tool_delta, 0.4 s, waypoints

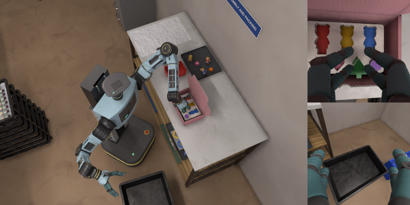R -263 1583 247, 79 53 -30, -23 -19 -95, 112, tips 19 -66 131, 19 66 131, -19 66 131, -19 -66 131. L 179 1626 781, 44 89 9, 39 -10 -92, 17, tips 19 16 131, 19 -16 131, -19 -17 131, -19 17 131. Base. Camera 2519, -3 89 45, 100 3 0

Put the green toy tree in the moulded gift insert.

R500500500500500500500 L489497523500500500501t500500500i500499500m500507498r500491497 B500500500
